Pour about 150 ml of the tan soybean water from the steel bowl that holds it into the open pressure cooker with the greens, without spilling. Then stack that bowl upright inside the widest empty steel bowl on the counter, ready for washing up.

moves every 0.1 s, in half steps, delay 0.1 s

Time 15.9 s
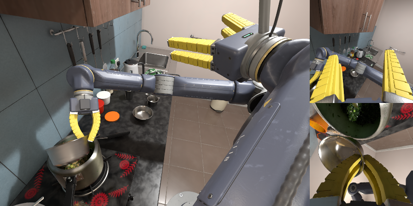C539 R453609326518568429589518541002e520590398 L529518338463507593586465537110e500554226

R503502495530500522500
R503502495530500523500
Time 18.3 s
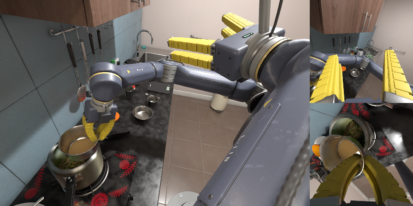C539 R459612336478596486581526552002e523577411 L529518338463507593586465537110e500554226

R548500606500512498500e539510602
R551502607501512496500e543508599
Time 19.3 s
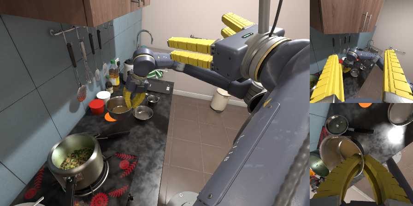C539 R483617387477597491590524535002e550585459 L529518338463507593586465537110e500554226

R545548598500512500500
R544556594502512500500e580538559
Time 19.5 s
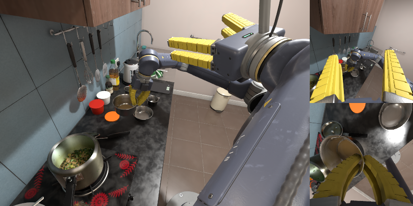C539 R489622400478597492592524530002e558587467 L529518338463507593586465537110e500554226

R543560590502512500500
R540566587500512500500
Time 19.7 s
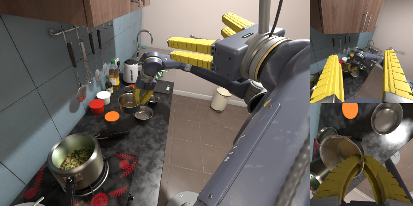C539 R494628410477597493593524527002e567591473 L529518338463507593586465537110e500554226

R539570585500512500500
R539574583500510500500
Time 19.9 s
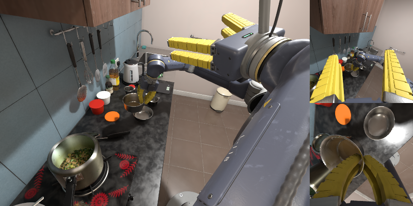C539 R498634419477597494595524523002e575595478 L529518338463507593586465537110e500554226

R538578579500510500500
R535580576500512500500
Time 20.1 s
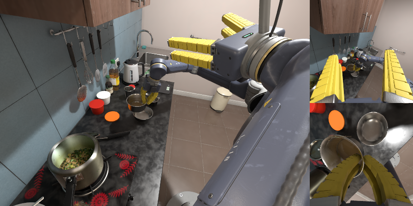C539 R502642427477597495595523519002e583598482 L529518338463507593586465537110e500554226

R534580570500512502500
R526570555502510501500
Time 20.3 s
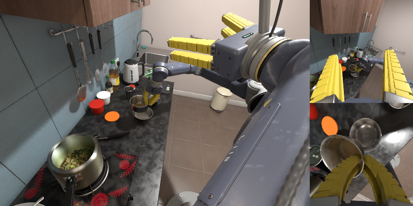C539 R506650435477597496596523515002e591601485 L529518338463507593586465537110e500554226

R521560542502508500500
R510544524500506500500
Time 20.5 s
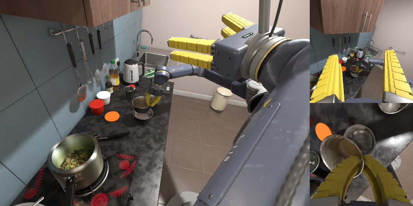C539 R508656440477597496596524512002e597604486 L529518338463507593586465537110e500554226

R507528511
R502512501
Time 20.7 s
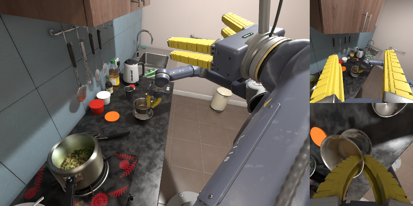C539 R510663444477597497597523509002e600606486 L529518338463507593586465537110e500554226

R500504500
hold
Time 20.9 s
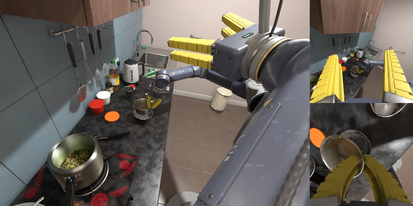C539 R510665445477597498597523509002e601606486 L529518338463507593586465537110e500554226

hold
R500506500
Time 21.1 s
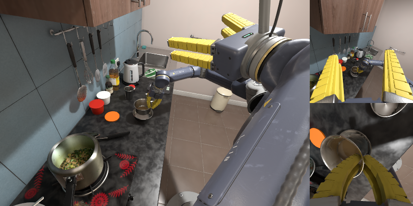C539 R510665445477597498597523509002e600607486 L529518338463507593586465537110e500554226

R500514500501500498500
R500522502502500491500
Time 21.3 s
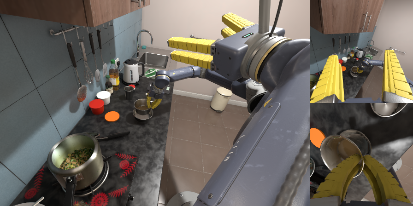C539 R510665445477597498597523509002e600607486 L529518338463507593586465537110e500554226

R499524502503500487500
R496522501502500481500
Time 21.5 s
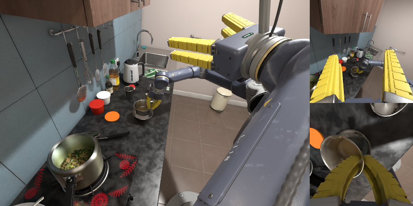C539 R510668445479598498597521509002e599607486 L529518338463507593586465537110e500554226

R496520499503500479500
R496520499503500479500
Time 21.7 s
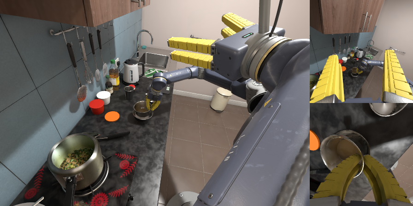C539 R510670445485599499598515509002e596608485 L529518338463507593586465537110e500554226

R496520499502500483500
R496520501501500487500
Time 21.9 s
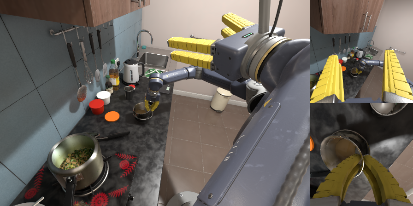C539 R510672445493600500599507509002e591608483 L529518338463507593586465537110e500554226

R498518500
R500516500501500498500
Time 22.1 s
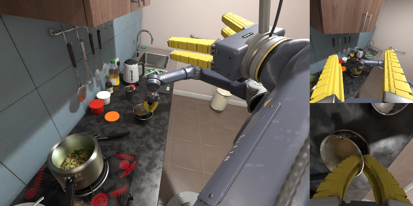C539 R509674445498600500600502509002e588608482 L529518338463507593586465537110e500554226

R500512500
hold
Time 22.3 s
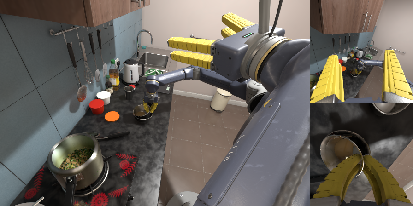C539 R509676445500600500600500509002e587609481 L529518338463507593586465537110e500554226

R500502500
hold
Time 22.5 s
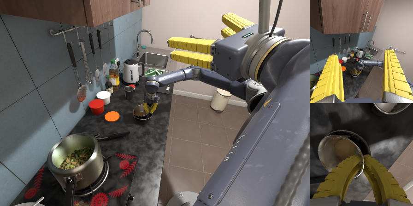C539 R509677445500600500600500509002e587609481 L529518338463507593586465537110e500554226

hold
R500500500500500500510
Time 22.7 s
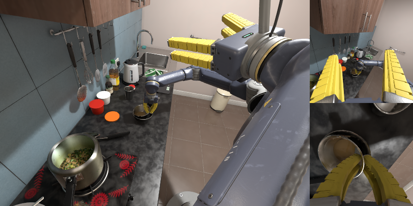C539 R509677445500600500600500509002e587609481 L529518338463507593586465537110e500554226

R500500500500500500508
hold
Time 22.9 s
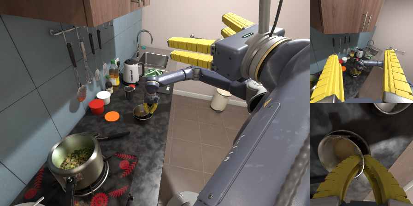C539 R509677445500600500600500509002e587609481 L529518338463507593586465537110e500554226

hold
hold
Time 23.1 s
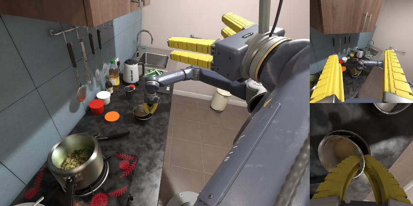C539 R509677445500600501600500509004e587609481 L529518338463507593586465537110e500554226

hold
R502498500500500500504
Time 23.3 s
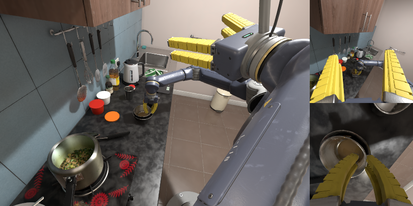C539 R509677445500600500600500509016e587609481 L529518338463507593586465537110e500554226

R506492501
R511480502499500502524
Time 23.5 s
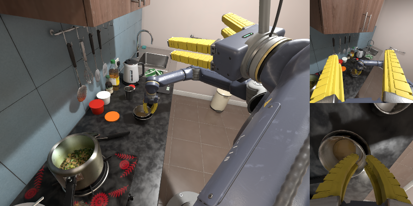C539 R509677445500600500600500509016e587609481 L529518338463507593586465537110e500554226

R515464503499500506500e526492514
R519446502499500513540
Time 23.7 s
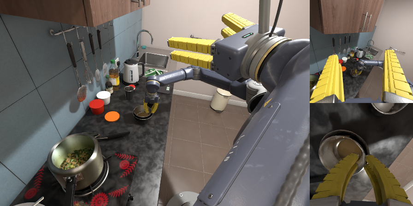C539 R510675445499600500600501509023e588608482 L529518338463507593586465537110e500554226

R523432503497500521534
R523424503496500526540
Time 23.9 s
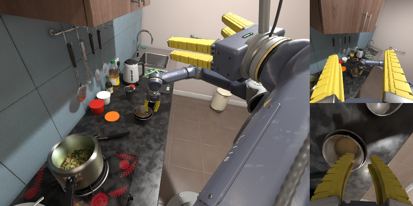C539 R512670445495600500599505509049e592607484 L529518338463507593586465537110e500554226

R523420503496500528538
R519426502498500525534
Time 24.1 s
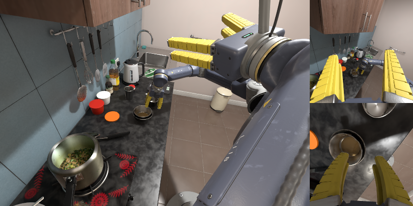C539 R515662445486599499599514509076e599604487 L529518338463507593586465537110e500554226

R515436503497500521500
R511454502498500517500
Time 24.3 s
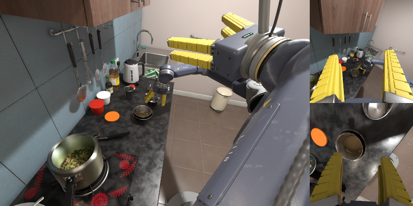C539 R517654446476597499597524509103e606601489 L529518338463507593586465537110e500554226

R506470501498500511500
R504484499498500507500
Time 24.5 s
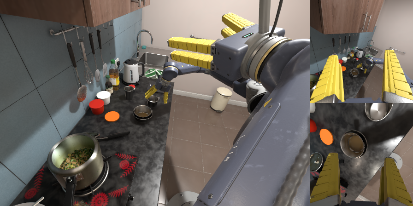C539 R518649446470595498595530509110e610599490 L529518338463507593586465537110e500554226

R502494500499500502500
hold
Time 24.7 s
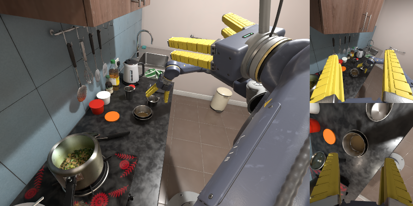C539 R518647446467595498594533509110e612599491 L529518338463507593586465537110e500554226

hold
R498500500
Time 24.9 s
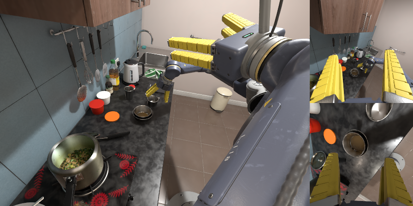C539 R519647446467594497594533509110e612599491 L529518338463507593586465537110e500554226

hold
hold
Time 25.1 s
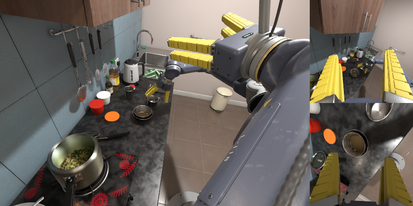C539 R518647446467594497594533509110e612599491 L529518338463507593586465537110e500554226

hold
hold
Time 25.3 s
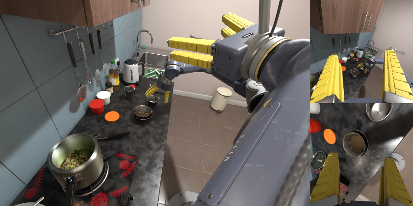C539 R518647446467595497594533509110e612599491 L529518338463507593586465537110e500554226

hold
hold
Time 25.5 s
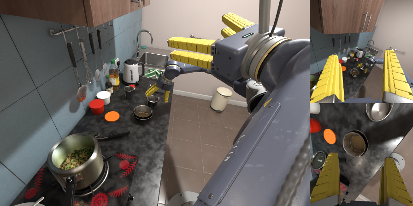C539 R518647446467595497594533509110e612599491 L529518338463507593586465537110e500554226

hold
hold
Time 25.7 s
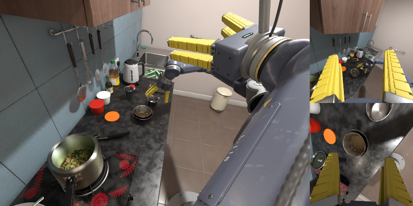C539 R518647446467595497594533509110e612599491 L529518338463507593586465537110e500554226

hold
hold
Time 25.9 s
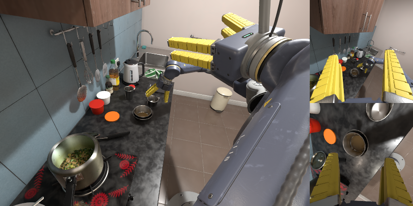C539 R518647446467595497594533509110e612599491 L529518338463507593586465537110e500554226

hold
hold
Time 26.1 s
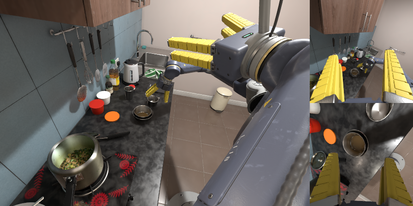C539 R518647446467595497594533509110e612599491 L529518338463507593586465537110e500554226

done
